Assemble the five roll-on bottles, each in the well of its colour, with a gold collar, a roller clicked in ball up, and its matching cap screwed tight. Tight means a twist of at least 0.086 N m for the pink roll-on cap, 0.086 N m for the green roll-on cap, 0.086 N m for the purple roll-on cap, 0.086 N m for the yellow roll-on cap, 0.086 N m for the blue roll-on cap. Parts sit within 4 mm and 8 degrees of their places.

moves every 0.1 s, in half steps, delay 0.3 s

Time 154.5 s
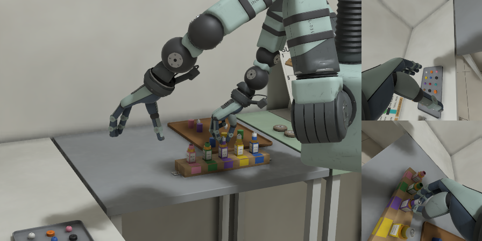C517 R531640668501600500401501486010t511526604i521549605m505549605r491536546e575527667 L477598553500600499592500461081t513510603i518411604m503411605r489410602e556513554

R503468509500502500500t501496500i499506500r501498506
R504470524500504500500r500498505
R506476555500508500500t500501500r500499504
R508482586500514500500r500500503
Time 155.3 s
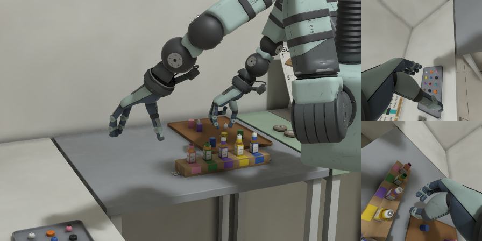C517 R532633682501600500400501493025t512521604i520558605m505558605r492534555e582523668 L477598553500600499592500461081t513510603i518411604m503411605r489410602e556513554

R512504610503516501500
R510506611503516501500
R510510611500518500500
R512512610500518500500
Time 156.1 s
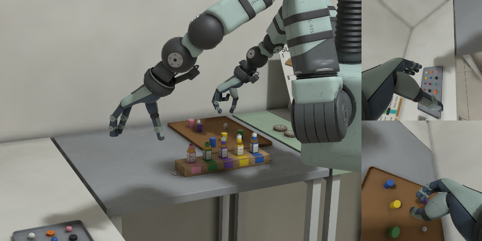C517 R537635730501600499402501518025t512521604i520558605m506558605r492534555e589536687 L477598553500600499592500461081t513510603i518411604m503411605r489410602e556513554

R509536583500514500500
R506536561502510499500
R503530533503506501500
R502522512
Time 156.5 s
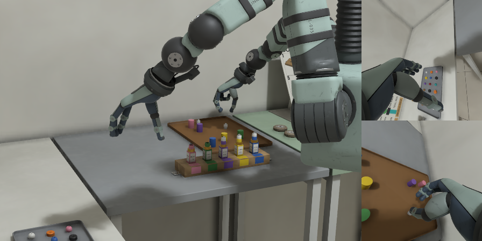C517 R539642752501600499404501529025t512521604i520558605m506558605r492534555e590550697 L477598553500600499592500461081t513510603i518411604m503411605r489410602e556513554

R503510501
hold
hold
hold
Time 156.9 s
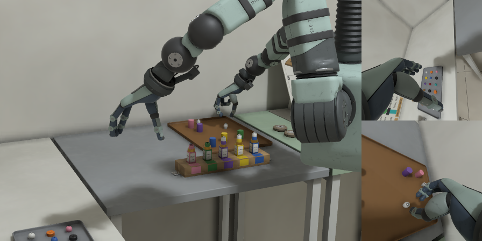C517 R539648759501600499406501533025t512521604i520558605m506558605r492534555e590560702 L477598553500600499592500461081t513510603i518411604m503411605r489410602e556513554

hold
hold
R501496496
hold
R501496496
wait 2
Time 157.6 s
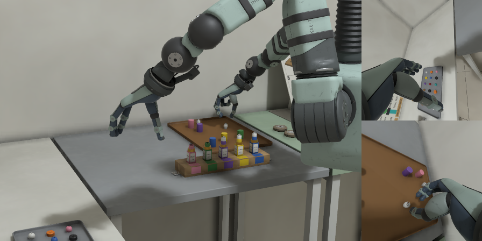C517 R539648759500600500406501533025t512521604i520558605m506558605r492534555e590561702 L477598553500600499592500461081t513510603i518411604m503411605r489410602e556513554

R501510496
R501522496500498500500
R501532496
R501534497500498500500
R501528497
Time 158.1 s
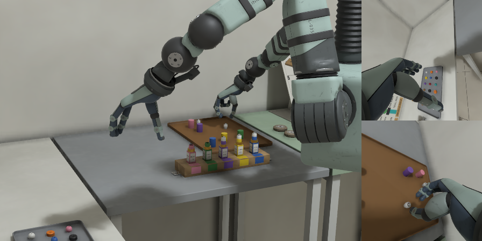C517 R539649759500600500405501533025t512521604i520558605m506558605r492534555e590561702 L477598553500600499592500461081t513510603i518411604m503411605r489410602e556513554

R501516497i500498500m500499500
R501504496t500504500i500495500m500495500
R501500496502502499500i500494500
R501498497i500494500m500495500
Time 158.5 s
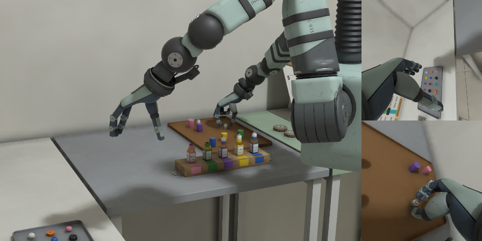C517 R539656759501600499405501532025t512521604i520558605m506558605r492534555e589566703 L477598553500600499592500461081t513510603i518411604m503411605r489410602e556513554

R501498497500502500500t500503500i500494500m500495500
Rt500503500i500494500m500495500
Ri500494500m500495500
R501494497t500503500i500494499m500495500
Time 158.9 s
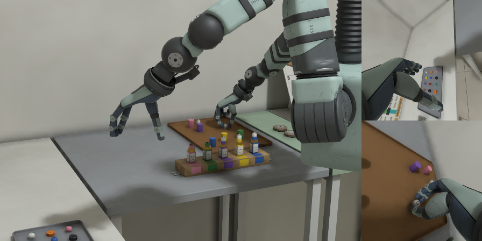C517 R539657758501600500405501532015t512524604i520551606m506553605r492534555e589567703 L477598553500600499592500461081t513510603i518411604m503411605r489410602e556513554

R501492497t500499500i500499499m500495500
R501486497t501503499i499497499m499499499
R501480497t501509498i499497499m499498498r500500499
R501470497t501512497i499495499r500500497
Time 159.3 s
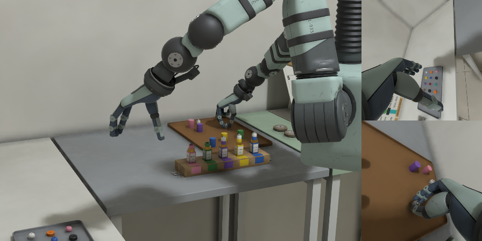C517 R539656759501600500406501533009t512525605i520546606m506548606r492534555e589567703 L477598553500600499592500461081t513510603i518411604m503411605r489410602e556513554

R501464497t501509498i499496499
R501468497i499494498m500496498
R501478496t500507498m500495498r500500498
Rr500500498
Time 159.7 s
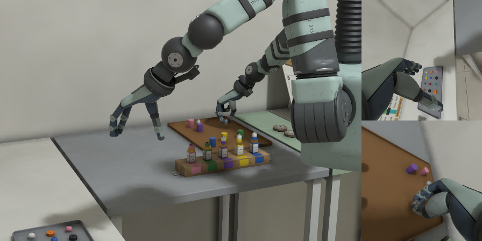C517 R539652759501600500406501533007t513528604i520546606m505548605r492534553e589564703 L477598553500600499592500461081t513510603i518411604m503411605r489410602e556513554

Rt500508498r500500498
Rr500500498
Rr500500498
R501494497t501509497r500501498
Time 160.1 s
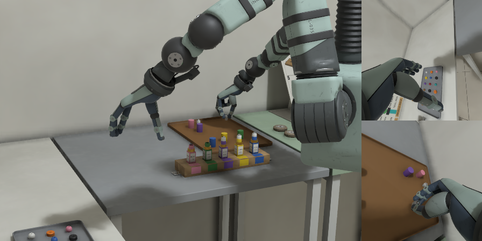C517 R539649758501600500406501533006t512527604i520545606m505548605r492534551e590561702 L477598553500600499592500461081t513510603i518411604m503411605r489410602e556513554

R500484494r500501498
R497472484t501510497
R492458458m500495498r500501499
R488450432
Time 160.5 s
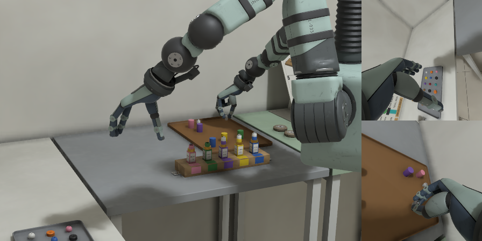C517 R539648758501600500406501533006t512527604i520545606m505548605r492535549e590561702 L477598553500600499592500461081t513510603i518411604m503411605r489410602e556513554

R484452410i498494498
R483462400500502500500t501510497
R481470394
R481476394e489444449
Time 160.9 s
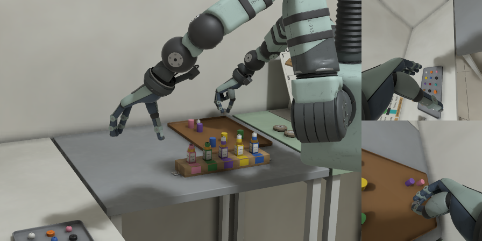C517 R537640749500600500406501533006t512528604i520545606m505548605r492536547e589550697 L477598553500600499592500461081t513510603i518411604m503411605r489410602e556513554

R480480393e488450447
R480482393500502500500e486456446
R480484393
R478486391
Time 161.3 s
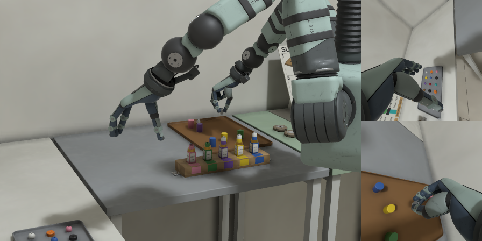C517 R532634727500600500406500534006t512528604i520545606m505548605r492536547e586536686 L477598553500600499592500461081t513510603i518411604m503411605r489410602e556513554

R477492389
R480494391
R480496391
R480496391
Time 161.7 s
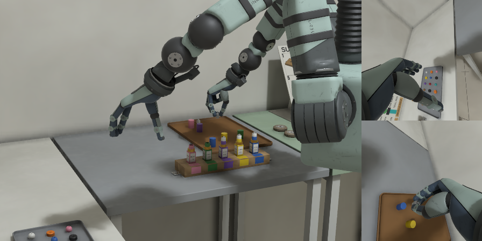C517 R527631705500600500406500535006t512528604i520545606m505548605r492536547e583527674 L477598553500600499592500461081t513510603i518411604m503411605r489410602e556513554

R480500393498502501500
R482506396
R482510409
R486514427
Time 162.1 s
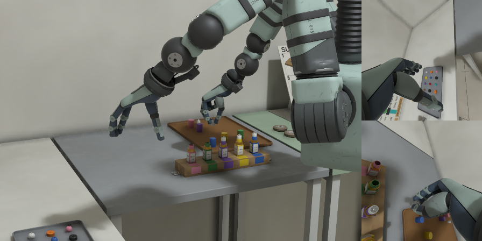C517 R523631682501600500406501535006t512528604i520545606m505548605r492536547e577522659 L477598553500600499592500461081t513510603i518411604m503411605r489410602e556513554

R493516454
R498514475500500500500
R501508489
hold
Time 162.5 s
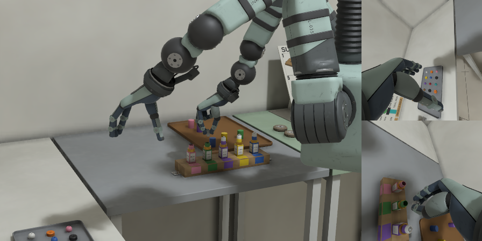C517 R519634664501600499407501536006t512528604i520545606m505548605r492536547e570522645 L477598553500600499592500461081t513510603i518411604m503411605r489410602e556513554

hold
hold
hold
hold
R501500504
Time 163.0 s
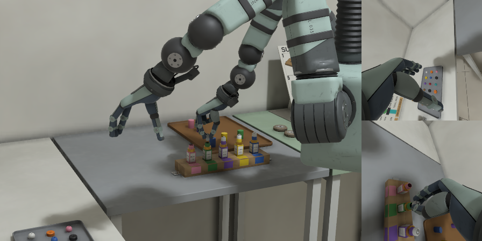C517 R519635662501600499407501536006t512528604i520545606m505548605r492536547e568523642 L477598553500600499592500461081t513510603i518411604m503411605r489410602e556513554

hold
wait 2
R503504501
R503508501
R502510499
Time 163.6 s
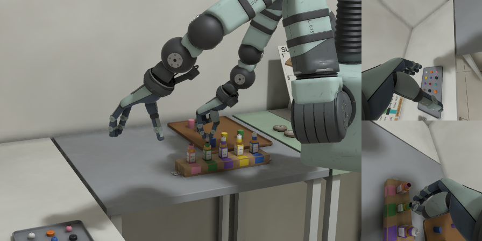C517 R518635663501600499407501536006t512528604i520545606m505548605r492536547e568523643 L477598553500600499592500461081t513510603i518411604m503411605r489410602e556513554

R502510499
R502510499
R502508499
hold
